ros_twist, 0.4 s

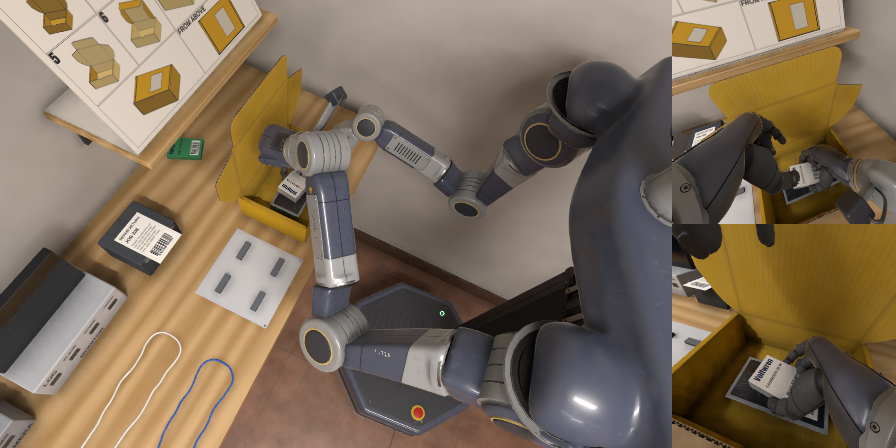R 526 -158 37, 4 52 -85, 100 -8 0, 34, tips 15 13 124, 15 79 125, 6 45 63, -10 43 56, -22 42 51. L 529 -122 214, -7 -43 -90, -100 8 4, 29, tips 15 -16 125, 15 -77 125, 6 -43 74, -10 -40 66, -21 -39 60. Base. Camera 340 335 889, 6 -44 -90, -93 -35 11

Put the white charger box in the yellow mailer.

right_twist: {linear: {x: 0.000, y: 0.000, z: 0.000}, angular: {x: 0.00, y: 0.00, z: 0.00}}
right_gripper: {position: 0.042}
right_thumb: {thumb_x: -0.001, thumb_y: -0.025, thumb_z: 0.000}
right_index: {index_x: 0.000, index_y: 0.025, index_z: 0.001}
right_middle: {middle_x: 0.000, middle_y: 0.000, middle_z: 0.000}
right_ring: {ring_x: 0.000, ring_y: 0.000, ring_z: 0.000}
right_little: {little_x: 0.000, little_y: 0.000, little_z: 0.000}
left_twist: {linear: {x: 0.000, y: 0.000, z: 0.000}, angular: {x: 0.00, y: 0.00, z: 0.00}}
left_gripper: {position: 0.029}
left_thumb: {thumb_x: 0.000, thumb_y: 0.000, thumb_z: 0.000}
left_index: {index_x: 0.000, index_y: 0.000, index_z: 0.000}
left_middle: {middle_x: 0.000, middle_y: 0.000, middle_z: 0.000}
left_ring: {ring_x: 0.000, ring_y: 0.000, ring_z: 0.000}
left_little: {little_x: 0.000, little_y: 0.000, little_z: 0.000}
cmd_vel: {linear: {x: 0.000, y: 0.000}, angular: {z: 0.000}}
